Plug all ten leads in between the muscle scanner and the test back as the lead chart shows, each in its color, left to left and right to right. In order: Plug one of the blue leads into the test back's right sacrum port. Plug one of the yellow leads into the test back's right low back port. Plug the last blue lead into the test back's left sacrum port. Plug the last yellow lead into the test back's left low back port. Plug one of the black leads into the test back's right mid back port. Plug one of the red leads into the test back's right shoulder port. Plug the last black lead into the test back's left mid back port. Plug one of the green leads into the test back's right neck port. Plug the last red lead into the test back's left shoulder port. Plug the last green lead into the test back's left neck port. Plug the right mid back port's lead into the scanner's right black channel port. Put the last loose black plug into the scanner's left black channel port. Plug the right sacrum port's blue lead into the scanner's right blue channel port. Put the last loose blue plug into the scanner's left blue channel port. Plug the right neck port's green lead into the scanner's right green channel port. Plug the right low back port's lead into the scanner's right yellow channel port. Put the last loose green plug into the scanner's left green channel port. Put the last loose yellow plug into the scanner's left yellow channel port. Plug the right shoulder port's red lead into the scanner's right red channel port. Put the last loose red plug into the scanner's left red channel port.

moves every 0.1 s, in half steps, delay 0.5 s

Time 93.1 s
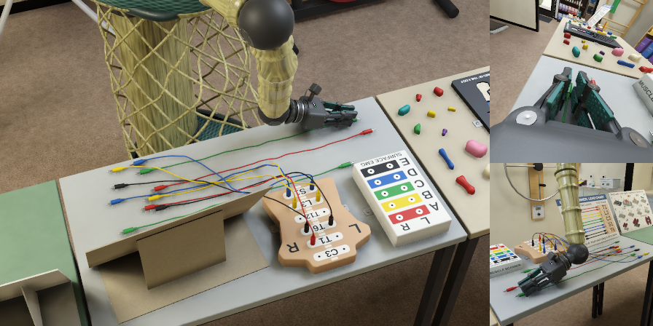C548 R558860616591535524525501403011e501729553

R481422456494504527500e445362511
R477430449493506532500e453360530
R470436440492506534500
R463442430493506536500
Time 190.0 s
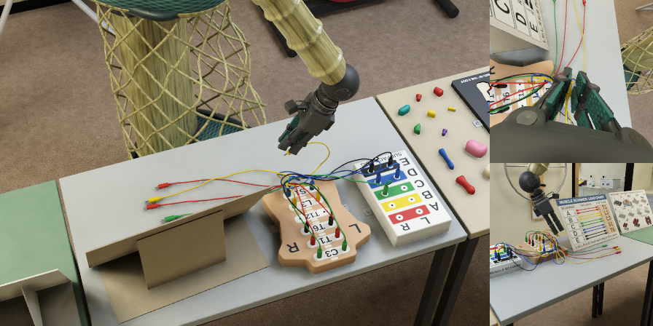C548 R522825555462593502505500600011e472673556

R612532449497498446500e488564464
R599546455498498454500
R578558468500498473500
R553562481498500488500
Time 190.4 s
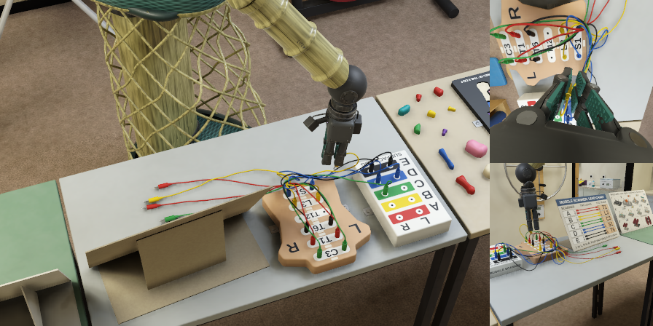C548 R547825542504600500503500600011e462679549

R529556491
R510540499
R501522502
hold
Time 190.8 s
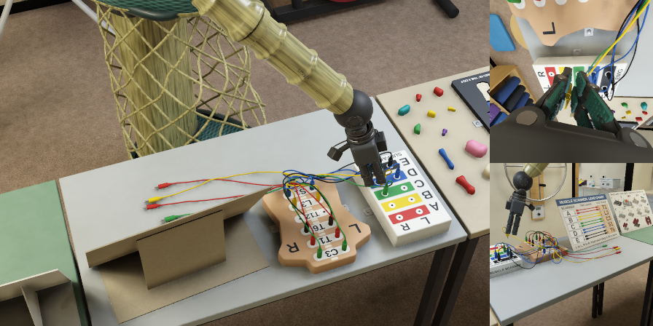C548 R569833533533594500501499600011e464694542

hold
hold
hold
R501504502502500499500
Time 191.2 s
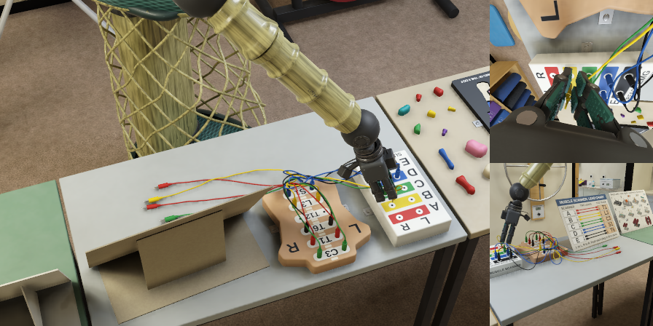C548 R572842531535594499502500600011e470700542

R500510500
R500512500
R501510502
R501508504
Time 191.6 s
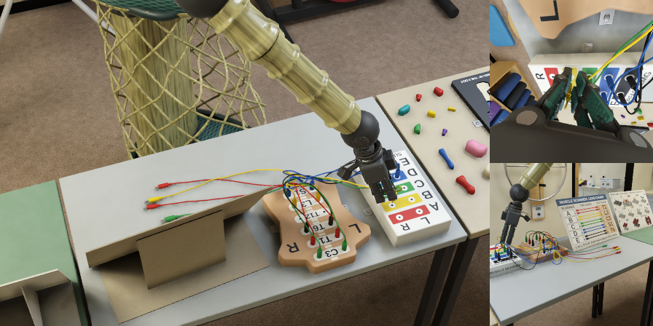C548 R572842531535594499502500600011e470700542

R501508502
R501510502
R501512502
R501514502
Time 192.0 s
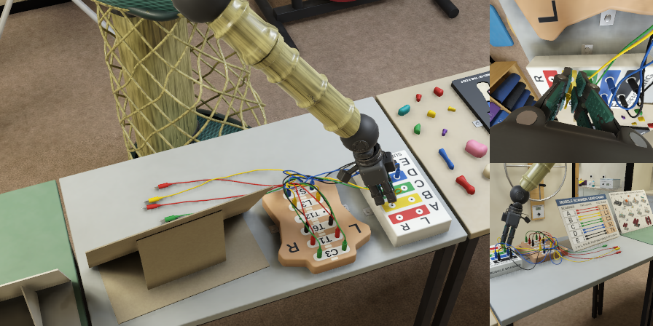C548 R572845531535594500502499600011e470702542

R501514502
R499518503
R498520501
R498522501
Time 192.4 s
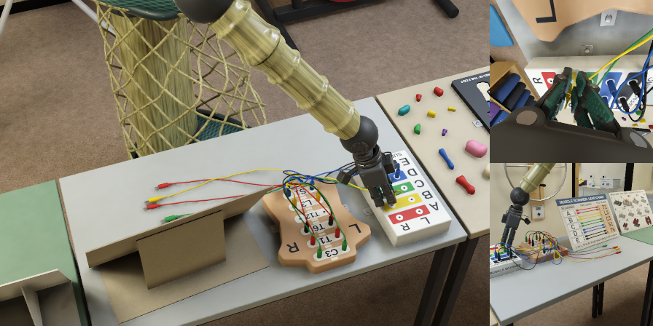C548 R572847531535594500502500600011e471703542

R499520503
R501500502501500502500
hold
hold
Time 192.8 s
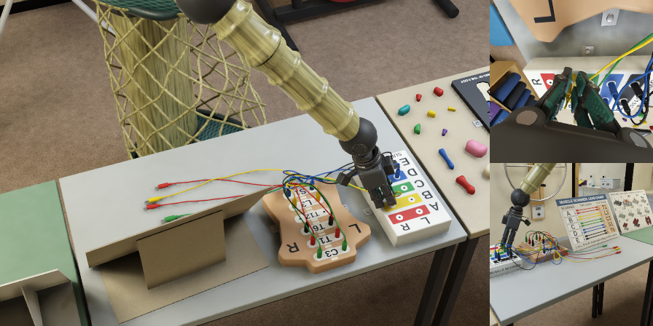C548 R573848531536593500502500600011e472704542

hold
hold
hold
R499500503501500502514
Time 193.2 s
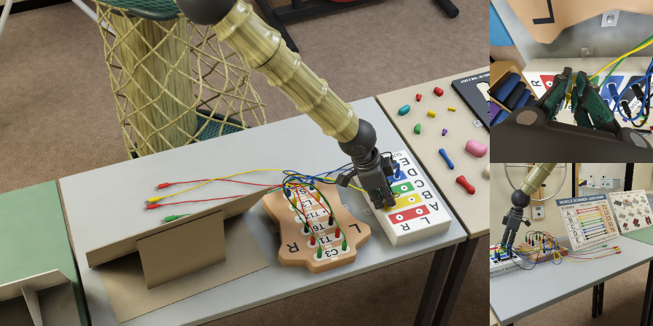C548 R573848531536593500502499600011e472704542

R499500503501500502509
hold
hold
R494492500
R481474500
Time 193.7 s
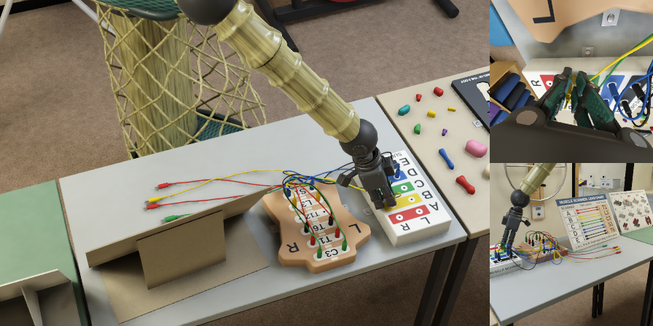C548 R573848531536593500502499600011e472704542

R461454502
R441438504501498502500
R422434504501496510500e425446495
R403440504500494527500e433448501
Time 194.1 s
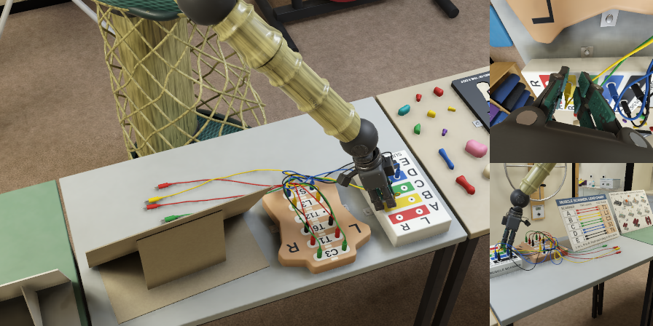C548 R572848532535594500502499600020e471704542

R390452504499492542500e457450510
R384466504498490551500e485452518
R380480505497488556500e507456523
R375490505496488558500e527464525
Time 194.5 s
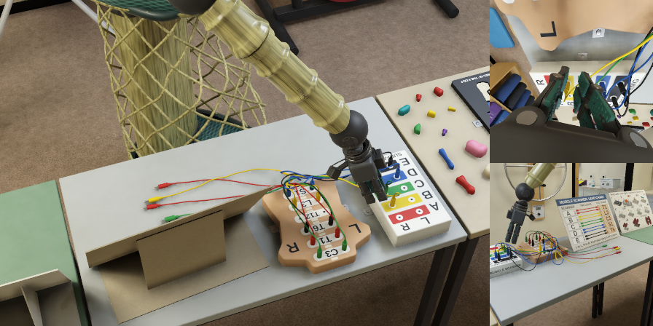C548 R562838532534594500501499600020e459693541

R373500503495488556500
R375506503493488557500
R377512502491488557512e570488528
R379516503491488556500e576502526
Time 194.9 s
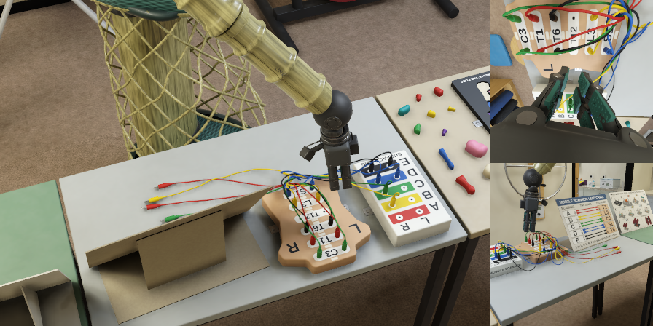C548 R538828532504600500495500600020e453682545

R379522503489488556500e586514527
R379526501487488557500e597530526
R380532501486488555500e605548525
R385538501486488555500e609568524
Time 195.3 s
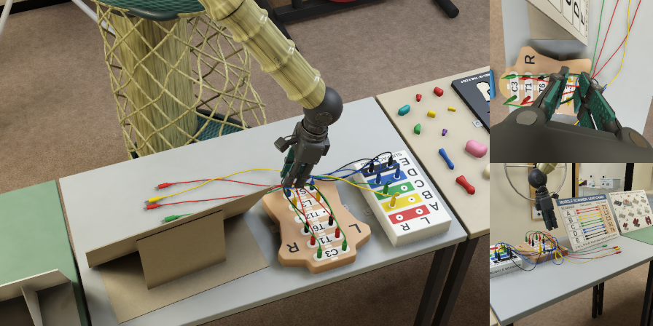C548 R510829533465593495485500599020e462676550

R389544502486488553500e605590521
R391550501484490547500e595610515
R401554498487492538500e572608508
R417554497492494521500e539588498
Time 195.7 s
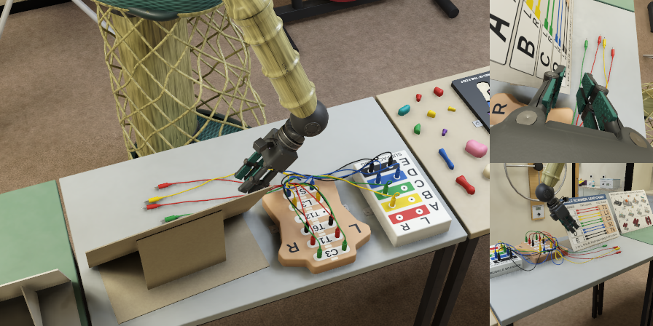C548 R483834533432572483476501597032e481682555

R437548499e511562490
R456538500e495542485
R473526500e494528489
R489512499
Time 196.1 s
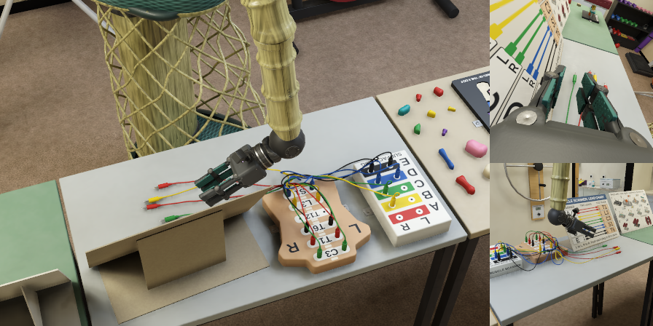C548 R459844533413541471469500595032e500703558

hold
hold
hold
hold
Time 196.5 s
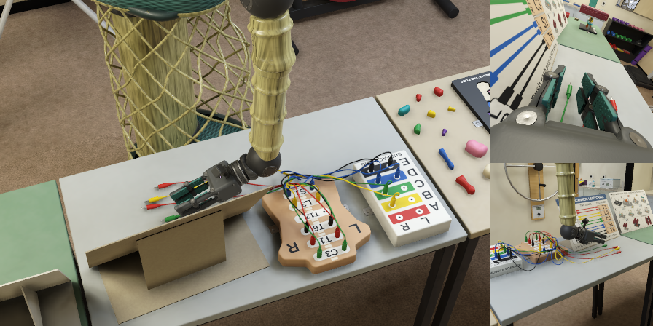C548 R446854533411535469467501594032e501713555

R501500502500500500488
R497502503500502500500
R496506506501504502500
R495508504
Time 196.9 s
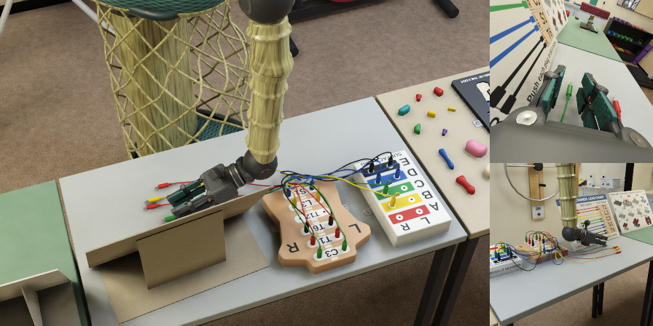C548 R446855532412535469467501594032e501714555

R494508500
R494506500
R494506500
R494508500
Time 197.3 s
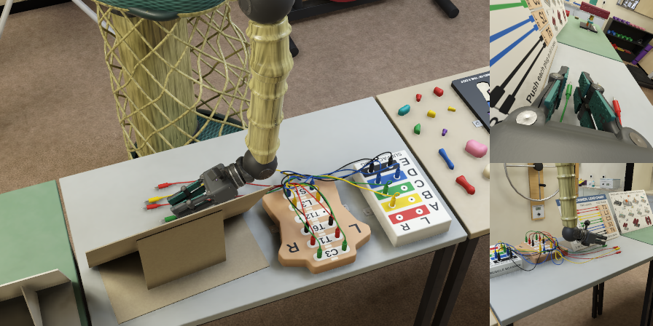C548 R445855533411535470468500595020e501715555

R494508500
R496508499
R496506499
R494506500
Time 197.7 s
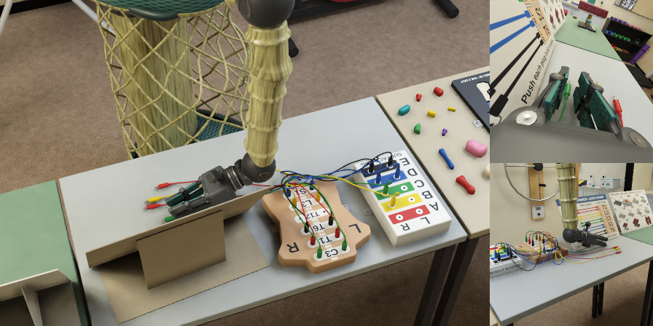C548 R444857533411534470469500595020e501717554

R494508500
R494508500
R501500502
hold
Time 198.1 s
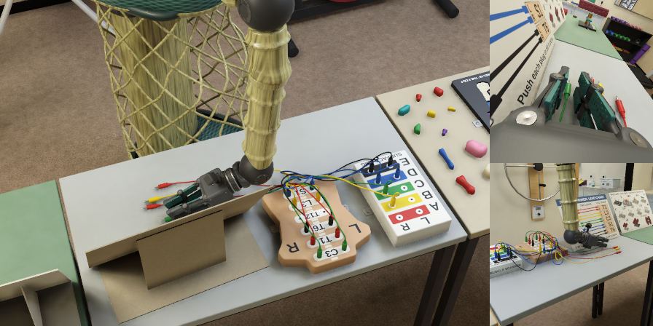C548 R443859533411534470469500595020e501719554

R500500500
hold
hold
hold
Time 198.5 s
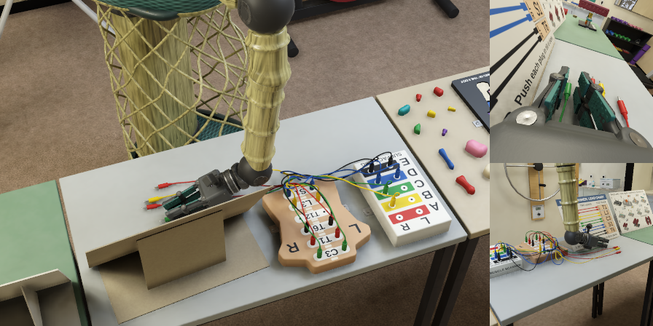C548 R442860533411534470469500595020e501719554

R500500500500500500480
hold
hold
R501500502499500498500
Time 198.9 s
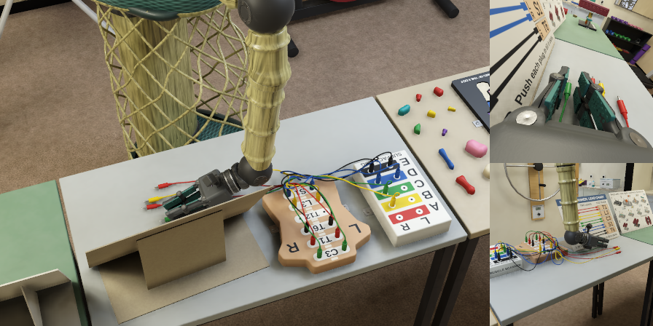C548 R442860533411534470469500595020e501719554

R501490502
R505468503
R514444504500502500500e492442507
R528422508501506497500e477416505
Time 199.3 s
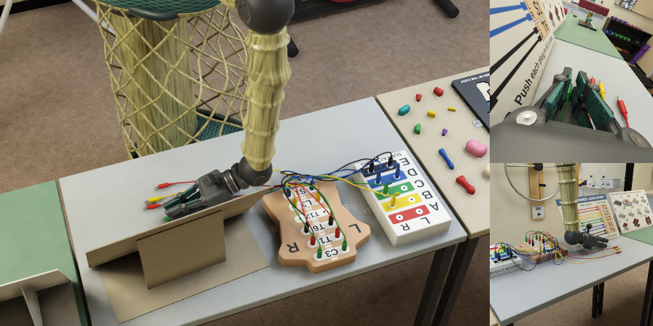C548 R442860533411534471469500595011e501719554

R540410514501518491500e456396501
R557410520505534482500e424388491
R571420523504548473500e400398482
R578432527503554470500e393416480
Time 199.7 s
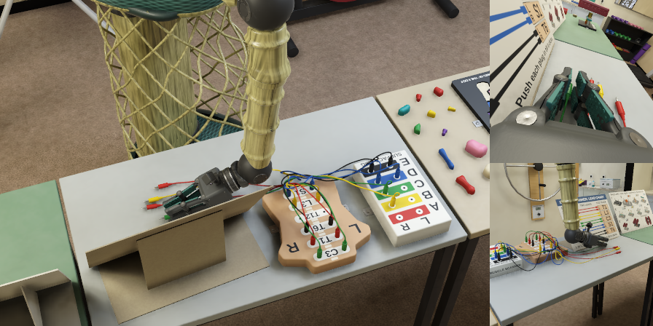C548 R443855533411535471469500595011e500712555

R584444532500556468500e400436482
R591454536498556467500e412452487
R596460538494556468500e423462489
R599466540490556470500e432470492
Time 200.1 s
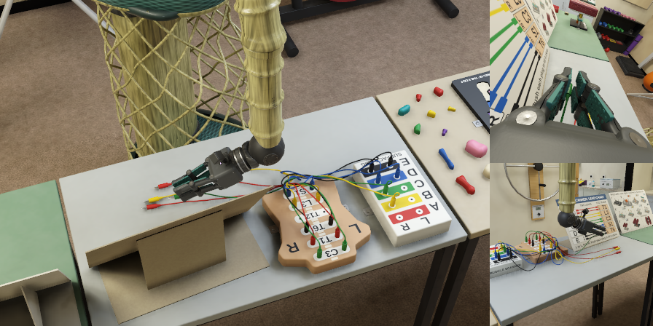C548 R454837536412545487486501599011e485688554

R601474539488556468500e444472497
R603478538484556469500e457472503
R605480538481556473500e469472508
R605482538479556475500e483470514
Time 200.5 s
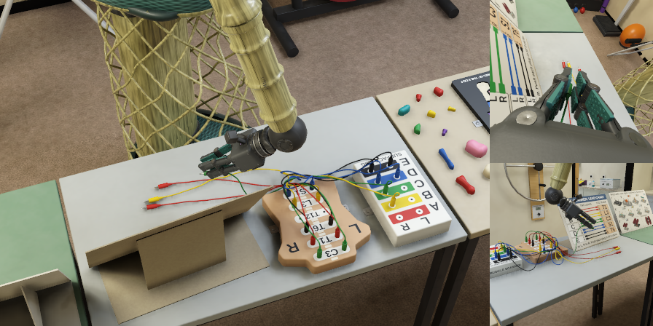C548 R473825543427565519526501596011e466676551

R604484536476556476500e502464525
R605488533472554479500e522460535
R607490531471554482500e545458548
R608490528470556485500
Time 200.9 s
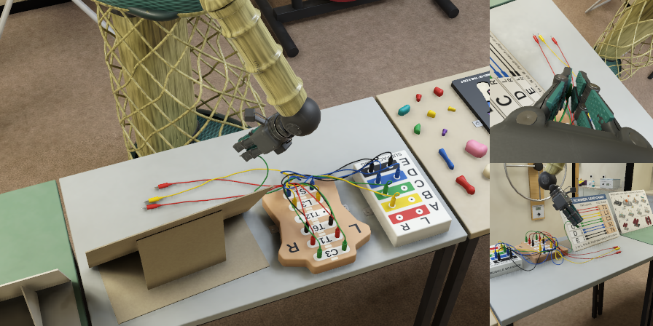C548 R495819551455582535563501578011e457670553

R609492524468556487500
R611494517468554491500e601466585
R610496509467554494500e603480584
R609500499466556498500e609492591
